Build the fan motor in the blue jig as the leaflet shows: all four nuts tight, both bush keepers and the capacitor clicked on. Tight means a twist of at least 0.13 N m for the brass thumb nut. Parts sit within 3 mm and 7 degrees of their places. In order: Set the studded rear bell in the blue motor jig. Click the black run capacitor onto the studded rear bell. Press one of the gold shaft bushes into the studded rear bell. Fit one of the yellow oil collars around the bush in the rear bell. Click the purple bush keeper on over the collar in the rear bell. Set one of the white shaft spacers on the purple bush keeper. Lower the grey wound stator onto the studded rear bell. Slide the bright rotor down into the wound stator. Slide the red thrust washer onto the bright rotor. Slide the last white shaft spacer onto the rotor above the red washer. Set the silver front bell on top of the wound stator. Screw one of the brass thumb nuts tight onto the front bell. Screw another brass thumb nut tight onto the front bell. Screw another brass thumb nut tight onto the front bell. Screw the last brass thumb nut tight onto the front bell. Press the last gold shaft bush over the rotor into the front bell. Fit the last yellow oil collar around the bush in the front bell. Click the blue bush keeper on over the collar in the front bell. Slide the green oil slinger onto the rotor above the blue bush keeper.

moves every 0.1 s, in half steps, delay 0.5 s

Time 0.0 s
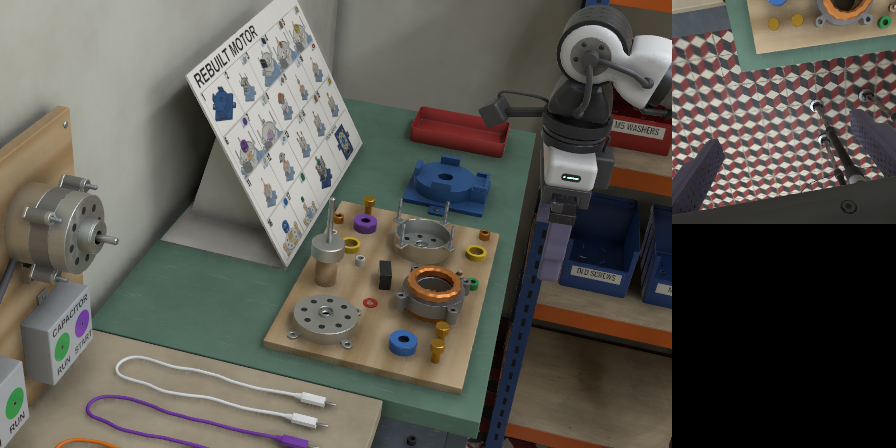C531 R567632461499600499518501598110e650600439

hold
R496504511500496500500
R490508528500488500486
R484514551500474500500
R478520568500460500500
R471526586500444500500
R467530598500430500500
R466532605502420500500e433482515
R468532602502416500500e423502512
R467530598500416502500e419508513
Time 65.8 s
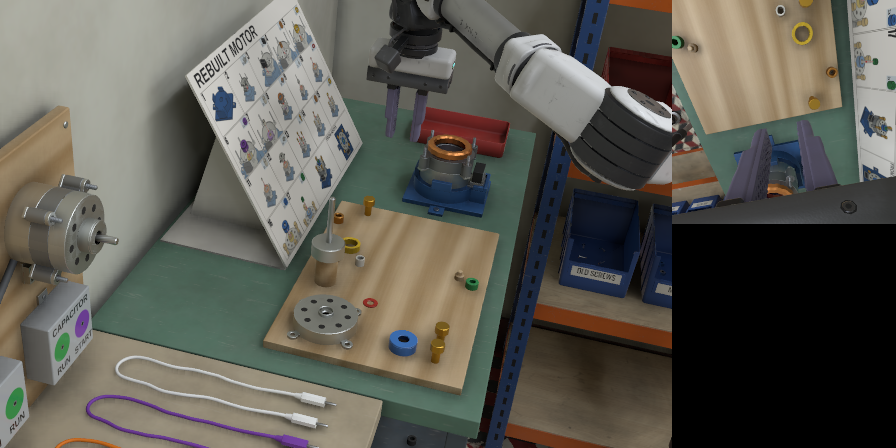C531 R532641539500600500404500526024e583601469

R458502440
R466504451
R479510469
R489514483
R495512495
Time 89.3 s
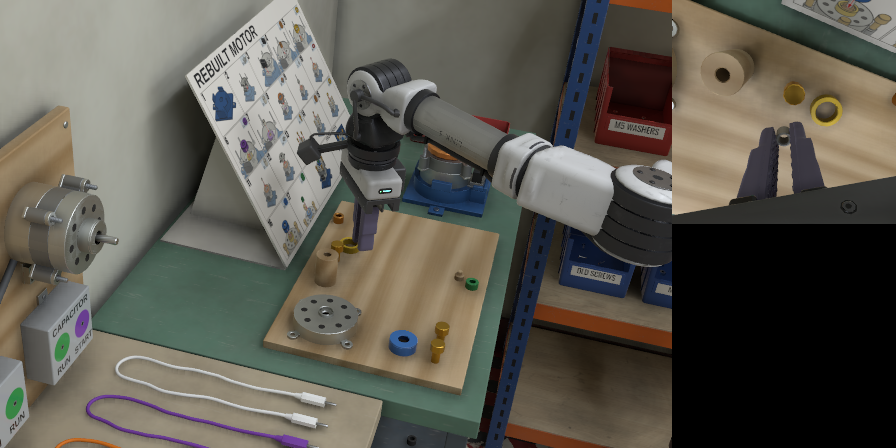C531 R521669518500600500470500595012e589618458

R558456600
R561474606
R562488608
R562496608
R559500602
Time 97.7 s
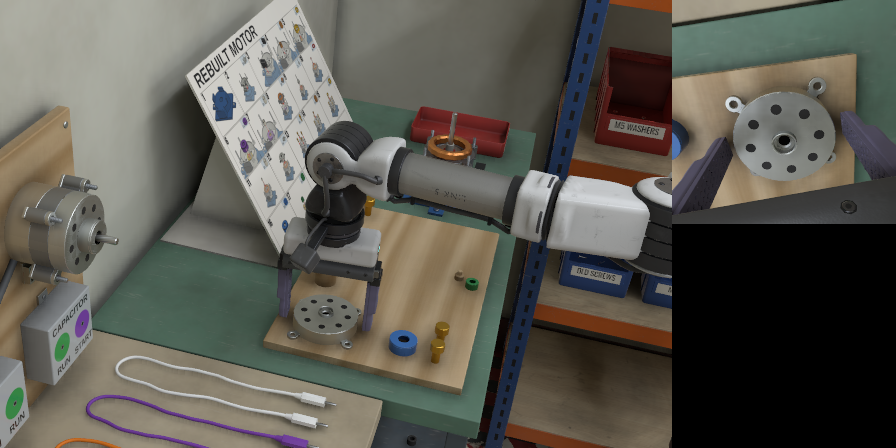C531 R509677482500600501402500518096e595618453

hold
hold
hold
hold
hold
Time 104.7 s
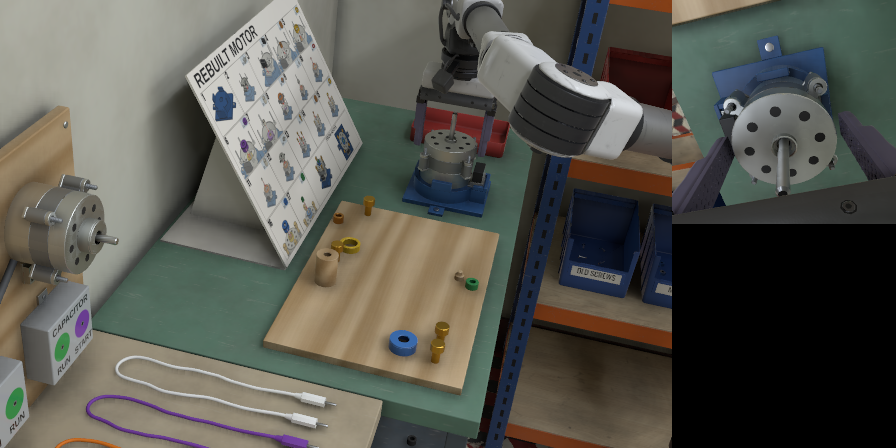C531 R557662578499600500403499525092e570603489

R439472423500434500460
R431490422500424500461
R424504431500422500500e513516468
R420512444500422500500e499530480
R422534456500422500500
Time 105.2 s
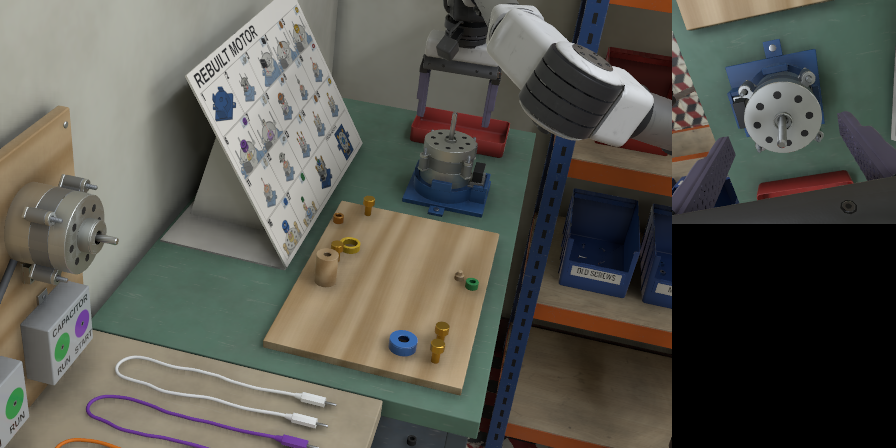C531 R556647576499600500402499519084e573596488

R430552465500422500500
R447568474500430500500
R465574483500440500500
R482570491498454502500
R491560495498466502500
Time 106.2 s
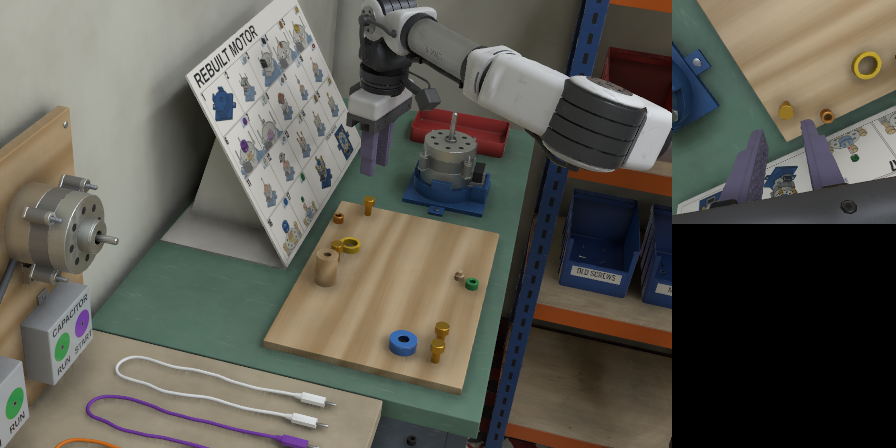C531 R525661552500600500450500414030e577602478

hold
R500514500
R502524500
R502528500
R500522500
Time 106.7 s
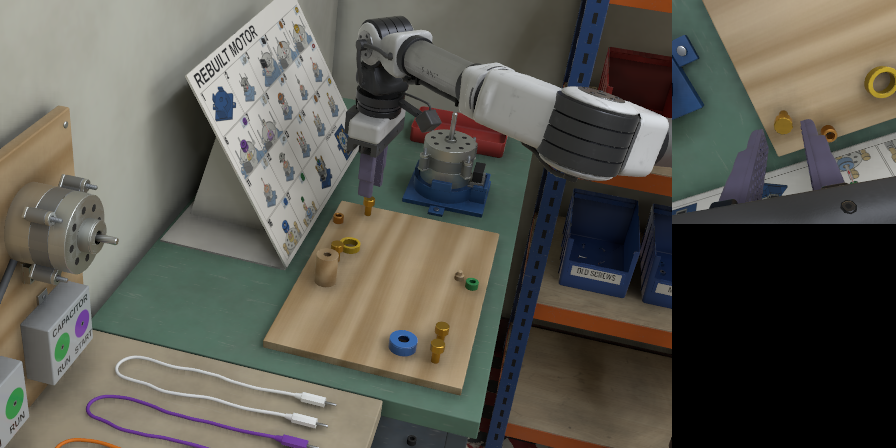C531 R525668552500600500459500409030e576604478

R500514500
R500508500
hold
hold
R500500500500500500482
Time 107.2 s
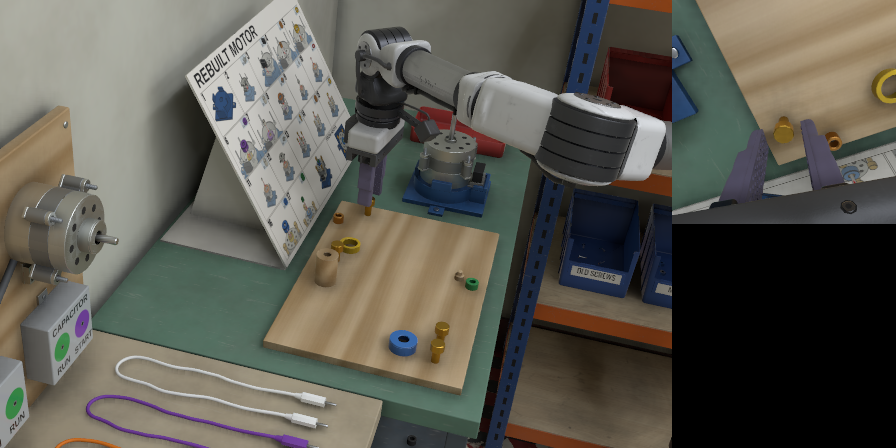C531 R525673552500600500458500409030e575606477

hold
R500502500
hold
hold
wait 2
R500500500500500500495
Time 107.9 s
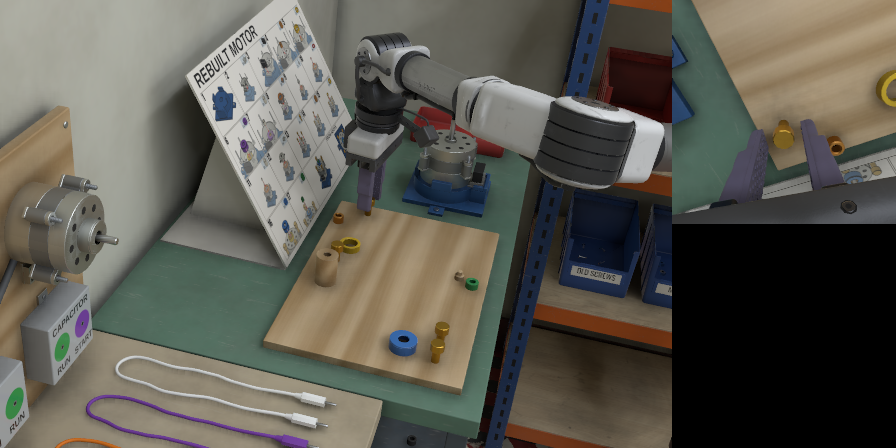C531 R525674552500600500458500409030e575607477

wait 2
R500482500500498500500
R500464500500492500500
R507440503500476500500
R515428506500458500500
R533422515500440500500e514462500
R548426523500428500500e512476496
R563444526500422500500e510484496
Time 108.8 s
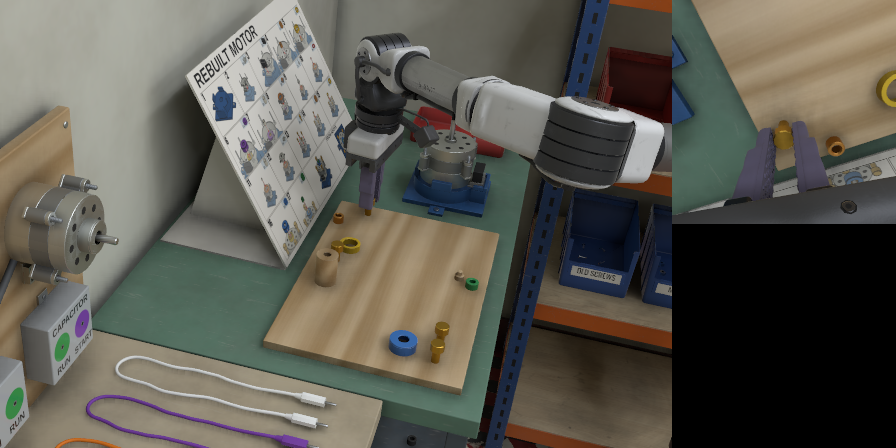C531 R525673552500600500459500409017e575607477

R574462531500422498500e506492497
R580480534500422498500e502498500
R583492535500422498500e498504500
R581498536500428500500e499496504
R576500534500436500500e491508507
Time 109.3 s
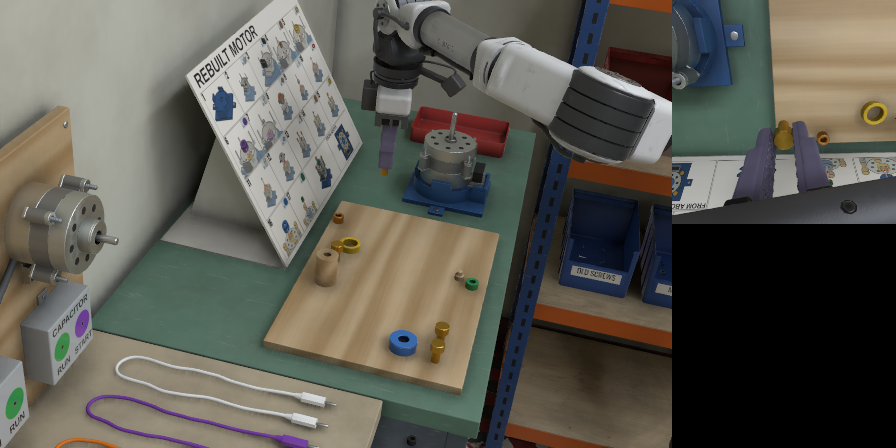C531 R531656555499600500499500400017e578598477

R565502528500448498500e491506507
R554504522500462498500e495498509
R537508514500476500500
R522512511500486500500
R509508505
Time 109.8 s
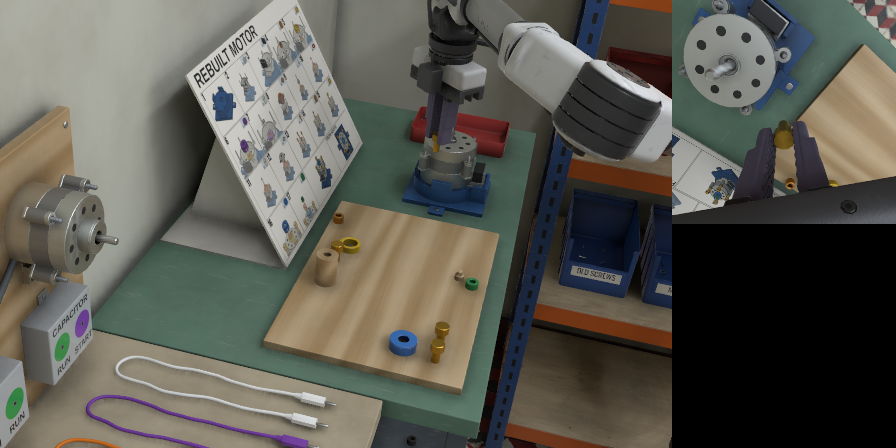C531 R551650563499600500562501421017e579597477

R502504502
hold
R500500500
hold
R497504496
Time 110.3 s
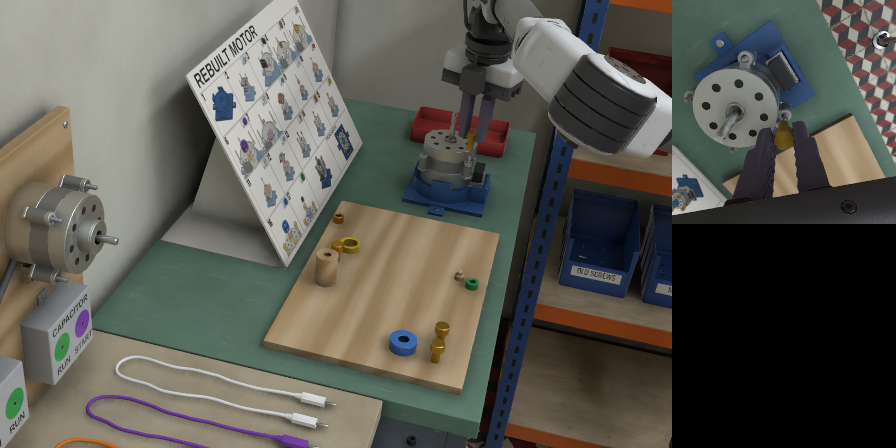C531 R564652568499600500583501444017e578596480

R497508494
R497514496
R500516500
R500516500
R500512500
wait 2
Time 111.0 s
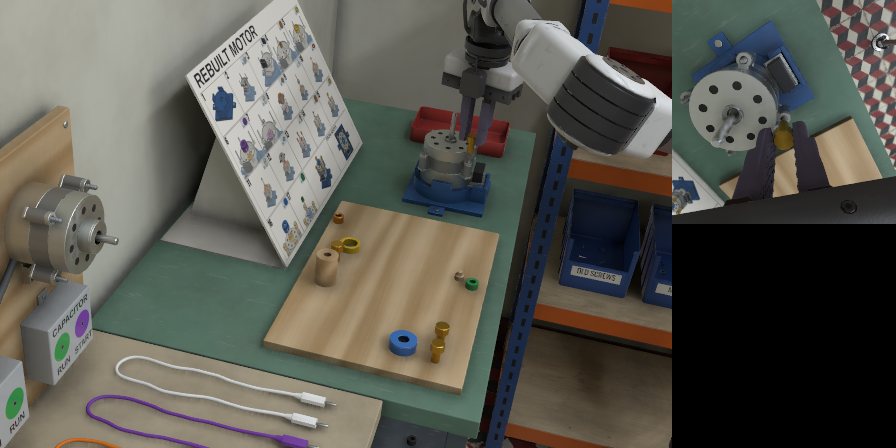C531 R564653568499600500583500445017e578597479

R498502500500548500500
R500502500502598500500
R500502500502624500500
R500502502500626500500
R500502502500626500500e482550503
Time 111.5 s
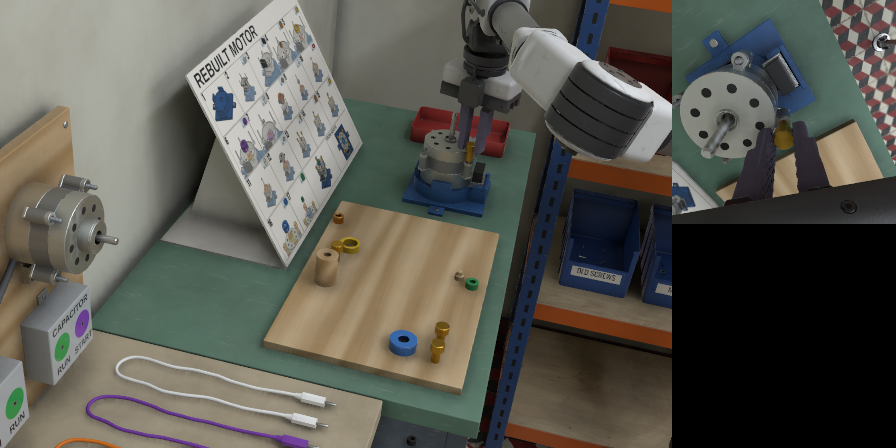C531 R564656568500600500583500445017e577598479

R500502502502626500500
R500502502502626500500
R500502502502626500500e500506498
R500502500500626500500
R500502500500620500500e500500500
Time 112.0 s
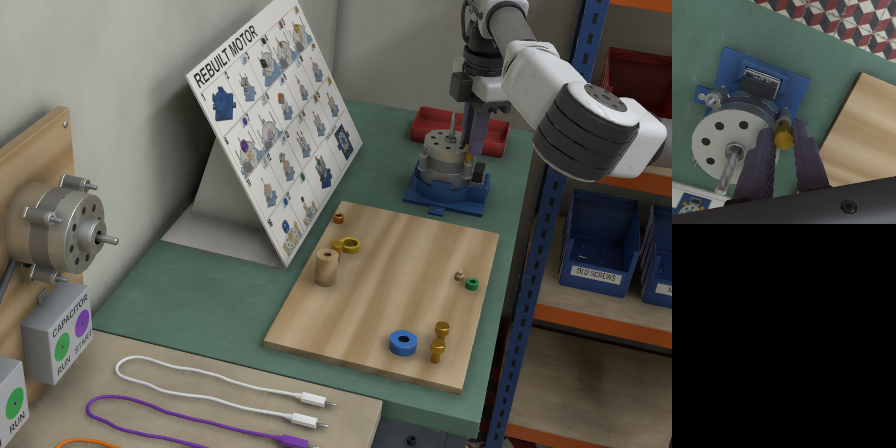C531 R563656568499600500521500402017e575605479

R500502500500592500500e504490497
R500502502500562500500
R500502502500546500500
R500502500500542500500
R500502500500542500500
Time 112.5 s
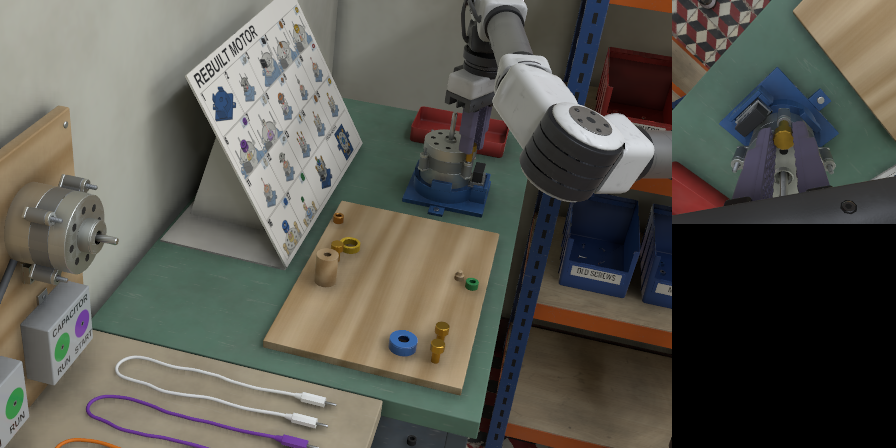C531 R563656568499600500422499438017e573612479

R500502500500546500500
R500502502500574498500e500496500
R500502502500604498500e502492498
R500502500500622500500
R500502500500626500500e502498498
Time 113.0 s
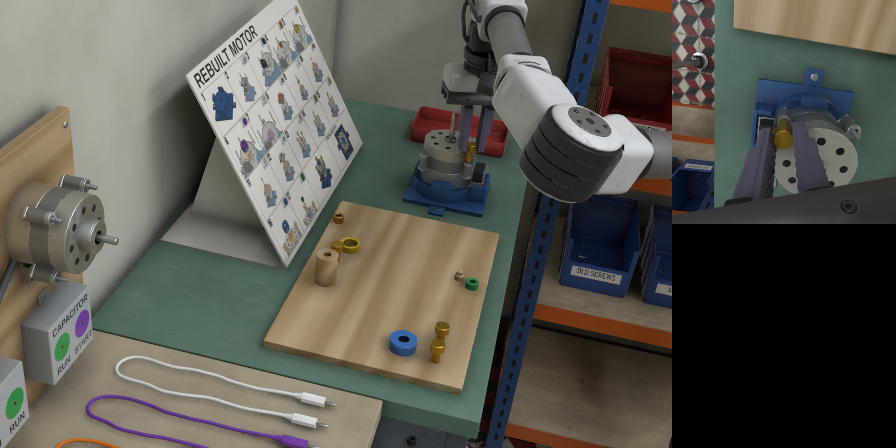C531 R563656568499600500400499493017e573612479

R500502500500626500500
R500502502500624500500e502494498
R500502502500624498500e500496500
R500502502500626498500
R500502500500626500500e502498498
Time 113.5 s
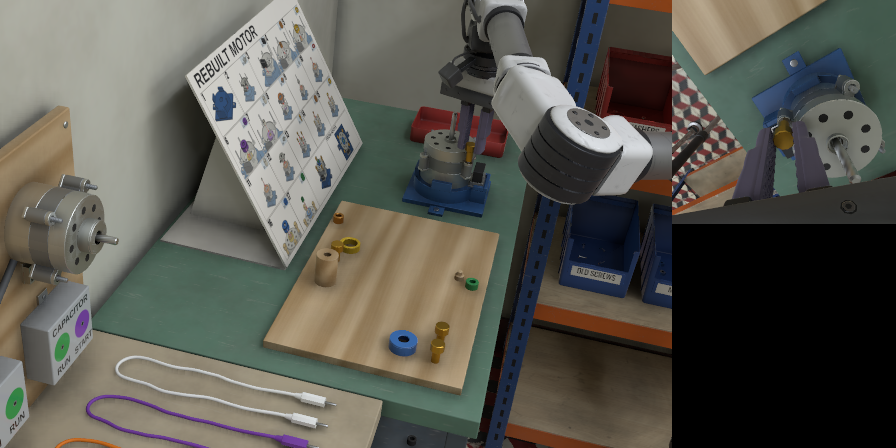C531 R563656568499600500422499562017e572613480

R500502500502626500500
R500502502500626500500e496514501
R500502502500610500510
R500502502500526500507
R500502502500436500500
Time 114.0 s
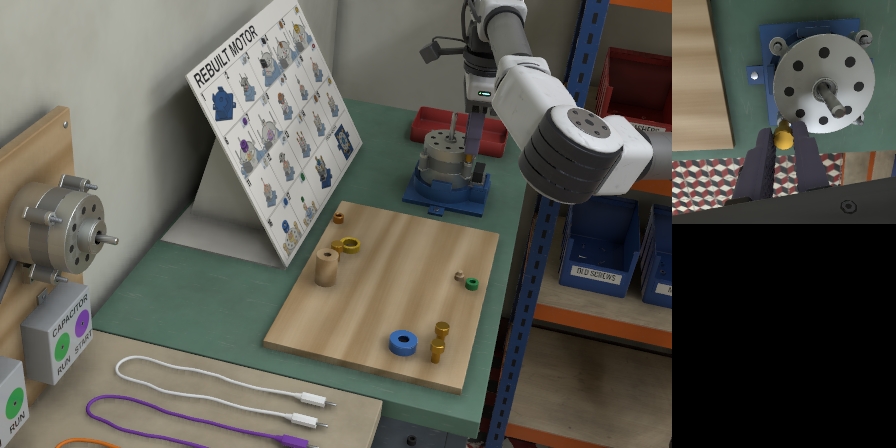C531 R563656568499600500521500598017e572613480

R500502500500386500500
R500500498500376500500
R500498500500376500500
R500498500500376500500
R498500500500376500500
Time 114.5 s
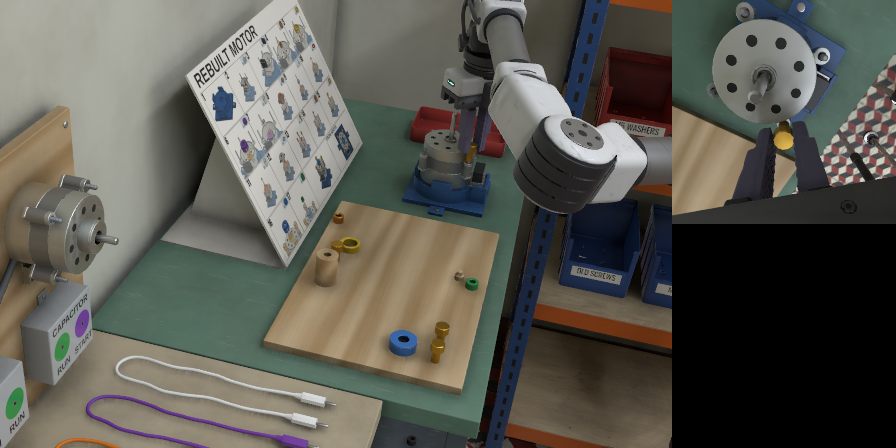C531 R563656568499600500588501548017e572615480

R498500500500376500500
R500500500502376500500
R500498500500376502500e508482497
R500500500500376500500
R500500500500378500500e498506500
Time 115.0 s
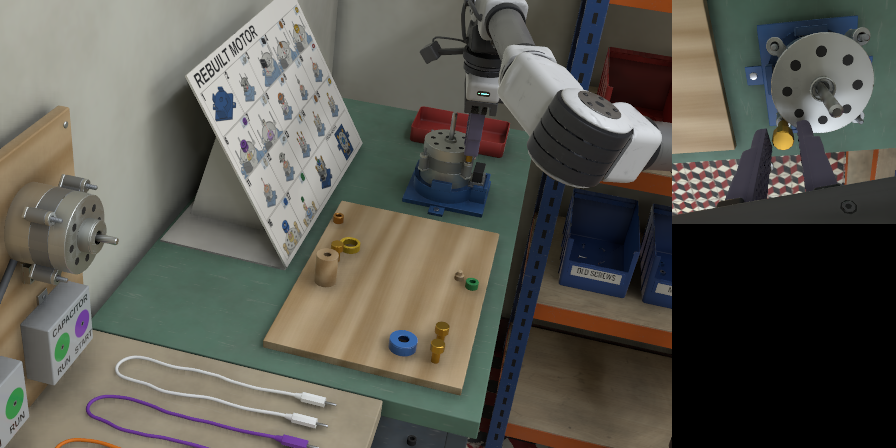C531 R564657568499600500501500600024e575605479

R500500500500378500500e502500498
R500500500500376500500e496512499
R500500500500376500500e502496498
R500500500500376500500e498508498
R500500500500376500500e502498498
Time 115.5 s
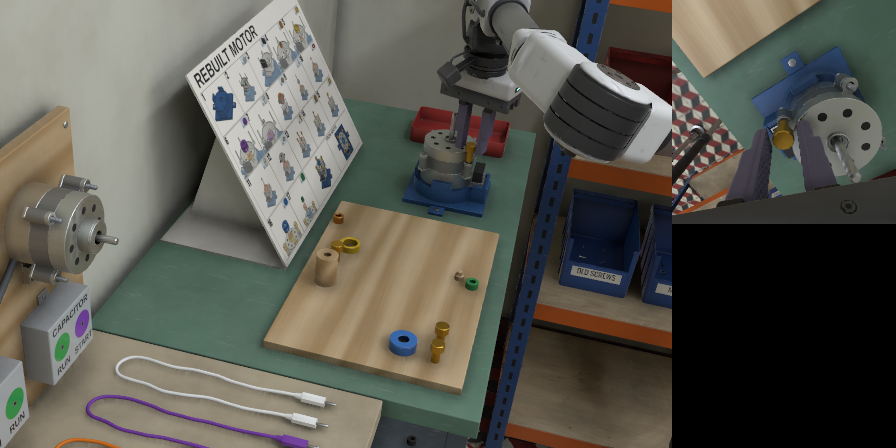C531 R563657568499600500411499546024e577598479

R500500500500376500500e500500500
R500500500500376500500e502494500
R500500500500376500500e498504500
R500500500500376500500e500500500
R500500500500378500500e498506500
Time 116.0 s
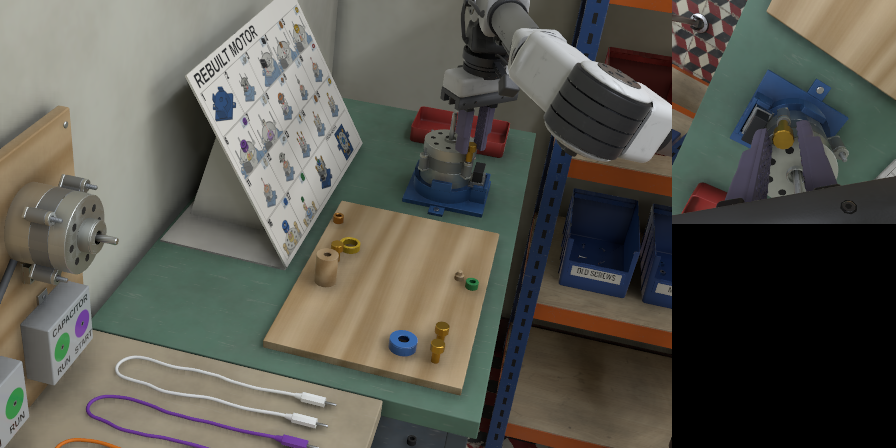C531 R563657568499600500418500442024e577598479

R500500500500378500500e500500500
R500500500500376500500
R500500500500376500500e513466504
R500500500500384500489e504490501
R500500500500426500500
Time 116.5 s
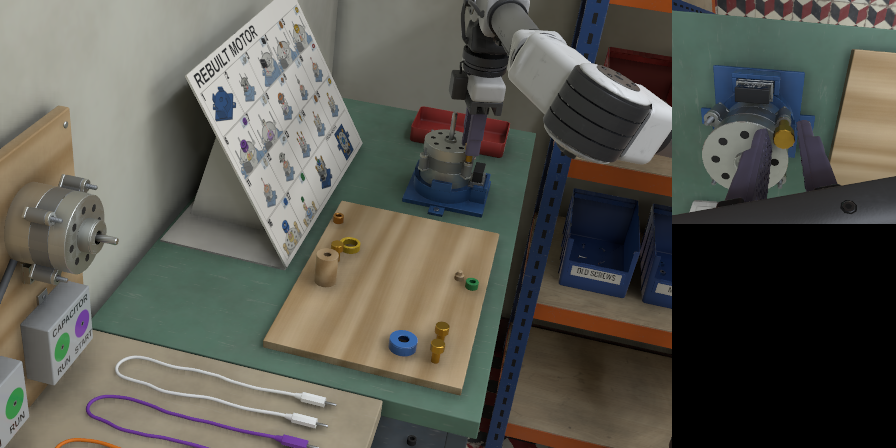C531 R563657568499600501515501401024e577598479

R500500500500470500500e496508501
hold
hold
hold
R500500500500500500495
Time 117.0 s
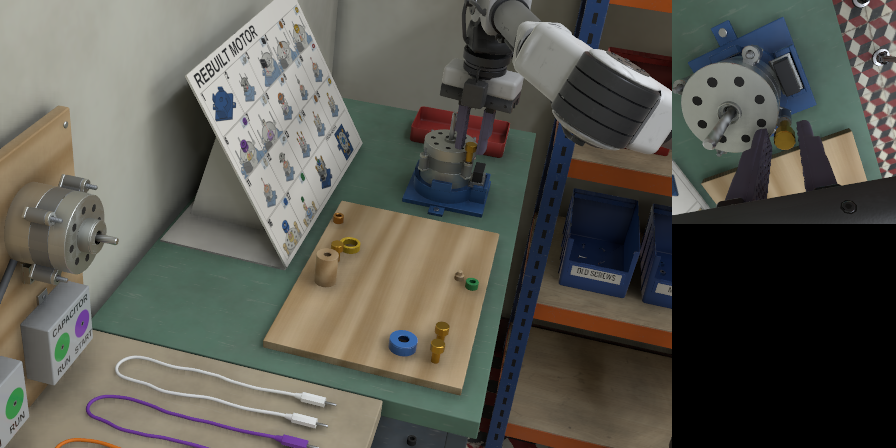C531 R563657568499600500594501466024e579595479

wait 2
R500500500500550500500
R500500500500598500500
R500500500500622500500
R500500500500622500500e484546501
R500500502500624500500
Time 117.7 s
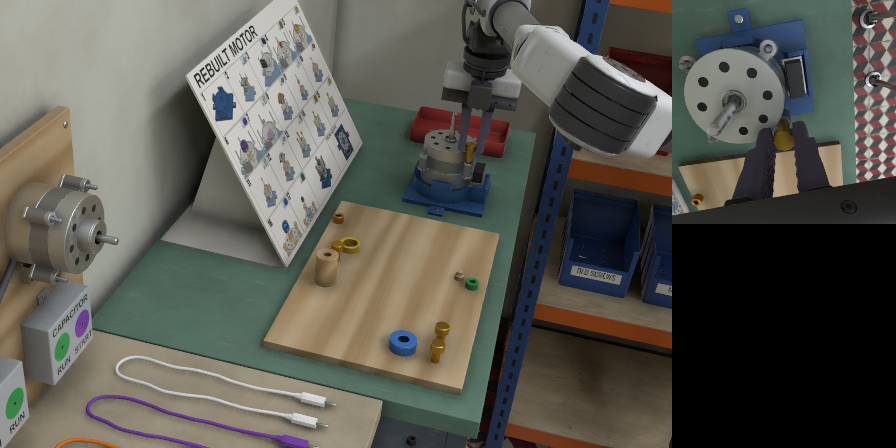C531 R564657568499600500598501479017e578596479

R500500502500618500500
R500500502500592500500
R500500502500562500500
R500500502500546500500
R500500502500542500500e494520501
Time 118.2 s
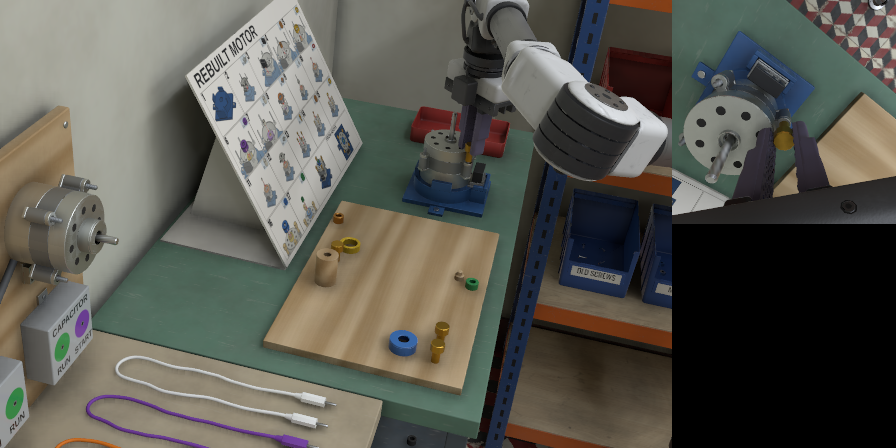C531 R563657568499600500547501412017e575604479

R500500502500540500500
R500500502500546500500
R500500502500572500500e502488502
R500500502500602500500
R500500500500620500500e502494500
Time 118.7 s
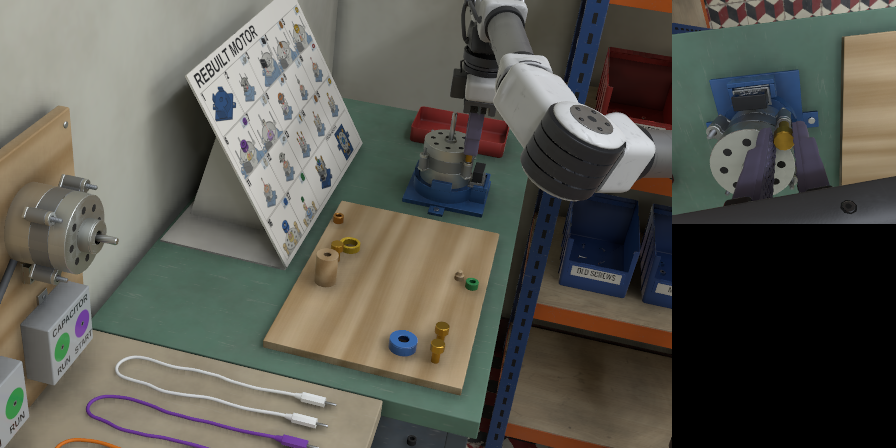C531 R563657568499600500481500402017e573611479

R500500502500624500500e502494498
R500500502500624500500
R500500502500624500500e502494498
R500500502500624498500
R500500502500624500500e500500500
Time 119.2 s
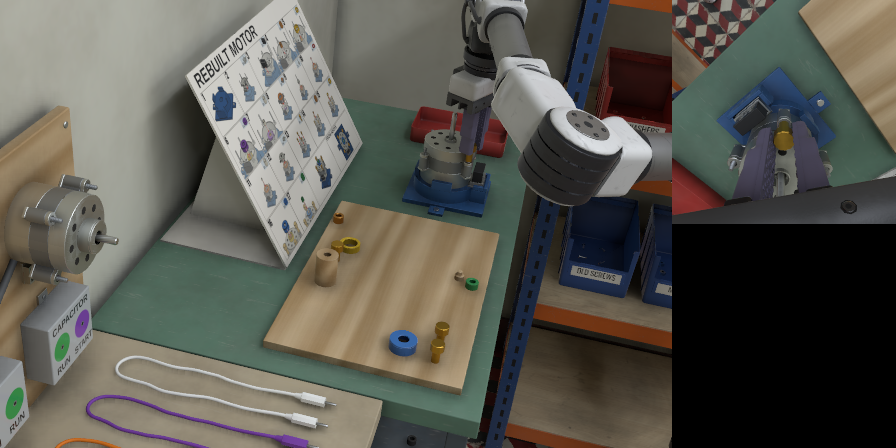C531 R563657568499600500426499433017e573613479

R500500502500624500500e502492500
R500500502500624500500
R500500502500624500500e498506500
R500500502500624498500e500498500
R500500502500624498500
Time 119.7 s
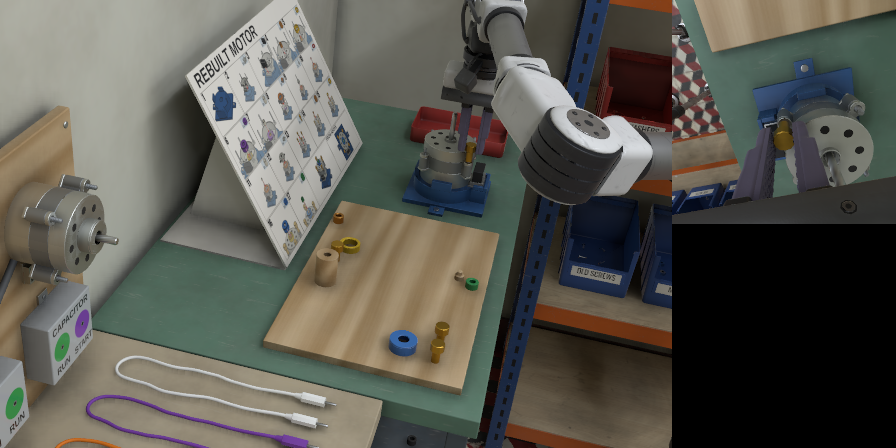C531 R563657568499600500407499536017e573612479

R500500500500624500500e502494500
R500500500500624500500e502496498
R500500502500622500500
R500500502500624500500
R500500502500608500510
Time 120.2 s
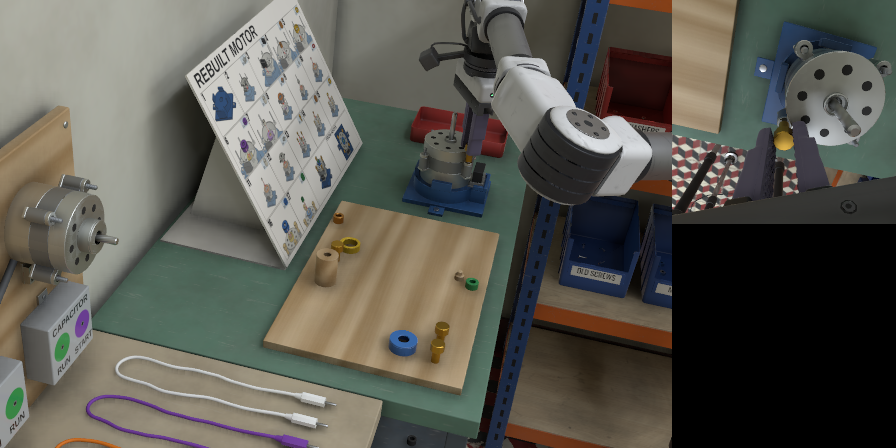C531 R563657568499600500490500600017e573612479

R500500500500526500507
R500500500500436500500
R500500500500386500500
R500498500500376500500
R500500498500376500500
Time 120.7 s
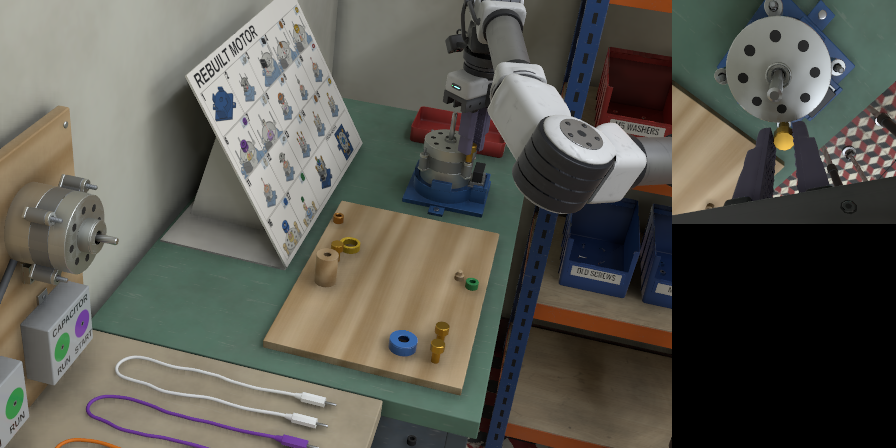C531 R563657568499600500584501555017e572615480

R500500500502376500500
R500500500502376500500
R500500500500376500500
R500500500500376500500
R500500500500376500500
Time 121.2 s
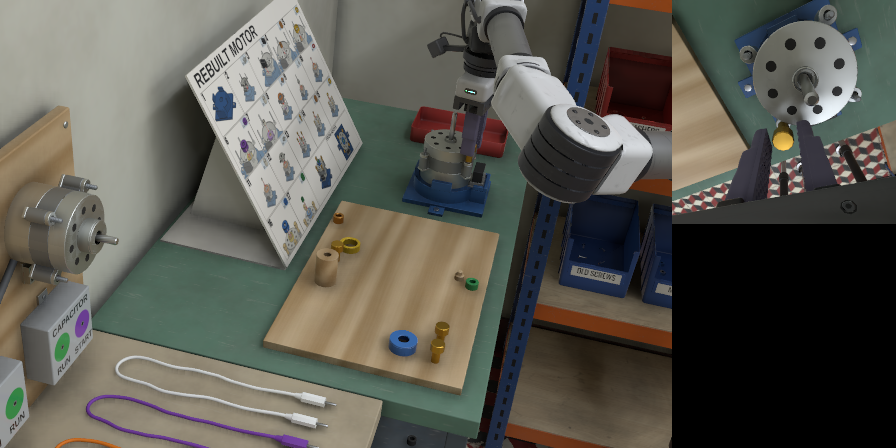C531 R563657568499600500534500594024e573612480

R500498500500378500500e508480499
R500498500500378500500e504488499
R500500500500376500500e498506498
R500500500500376500500e500500500
R500502500500376500500e497510496
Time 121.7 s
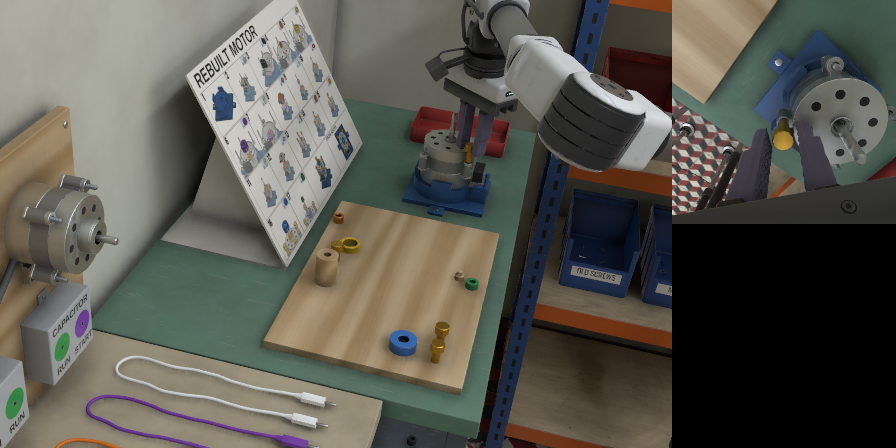C531 R564657568499600500431499573024e576601479

R500500500500376500500
R500500500500376500500e500500500
R500500500500376500500e502498498
R500500500500378500500e496510501
R500500500500378500500e502498498
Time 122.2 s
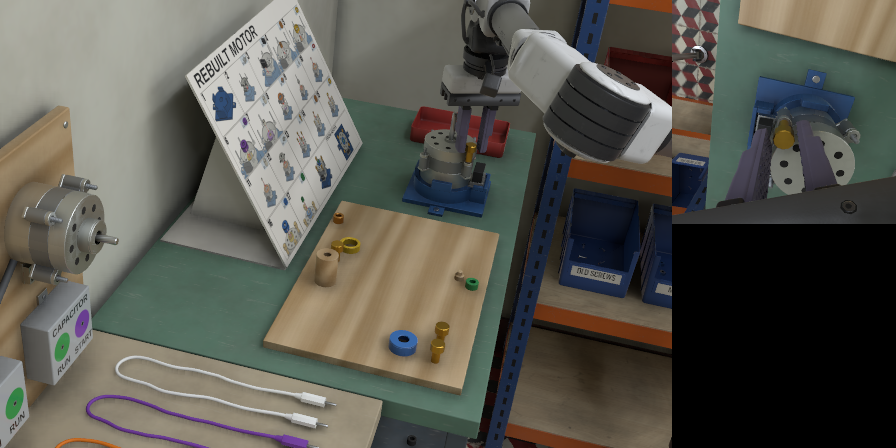C531 R563657568499600500404499472024e577598479

R500500500500376500500e498506500
R500500500500376500500e500498502
R500500500500376500500e496508503
R500500500500376500500e500498502
R500500500500376500500
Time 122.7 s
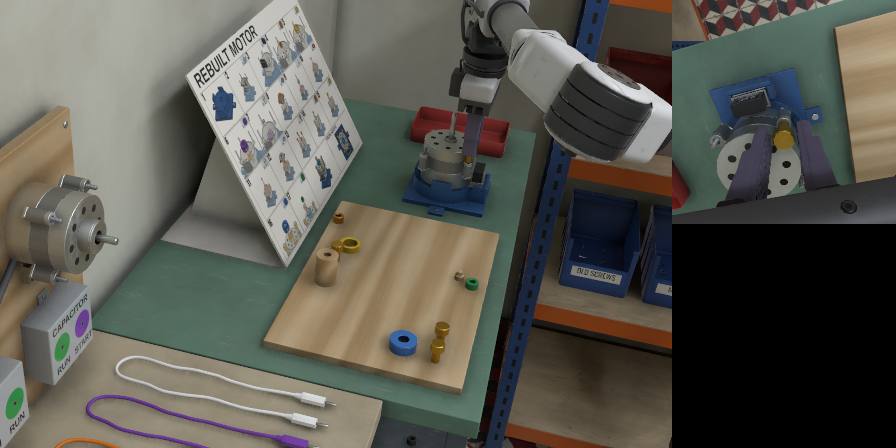C531 R563657568500600500481500402024e577598479

R500500500500384500489
R500500500500426500500e511474502
R500500500500470500500
hold
hold
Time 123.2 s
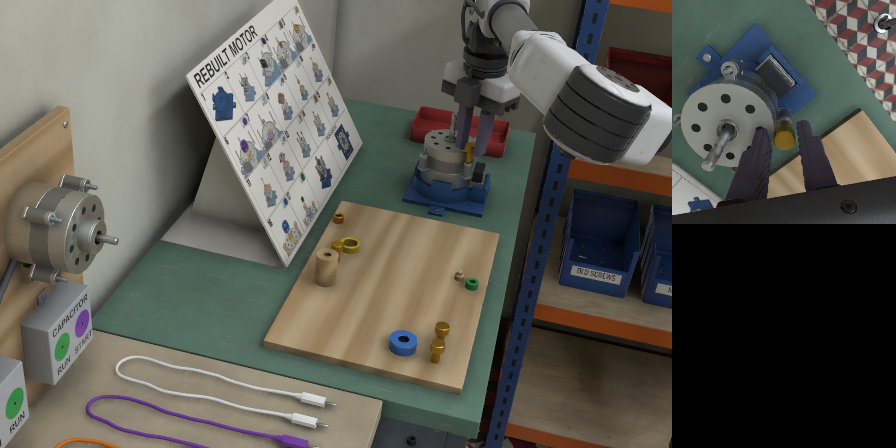C531 R563657568499600501579501439024e577599479

hold
hold
R498500500500500500495
hold
hold
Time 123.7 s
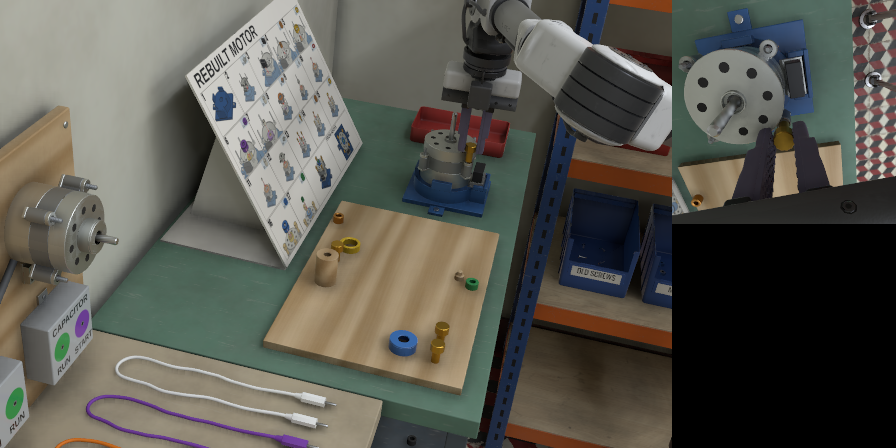C531 R564657568499600500598501479017e579593479

R500500500500550500500
R500500500500598500500
R500500500500622500500
R500500500500622500500e482550499
R500500502500624500500
R500500502500624500500
R500500502500624500500
R500500502500618500500
R500500502500590500500
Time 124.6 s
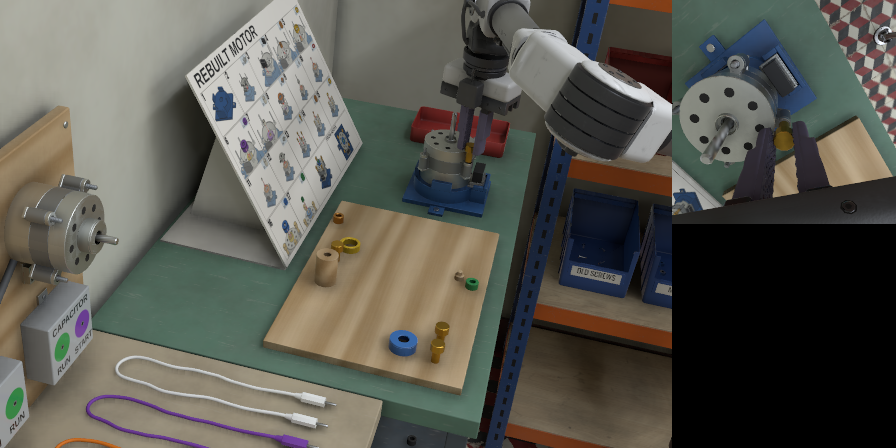C531 R563657568499600500572501431017e577599479

R500500502500562500500e492524503
R500500502500546500500
R500500502500540500500
R500500502500540500500e500496500
R500500502500546500500e506478497
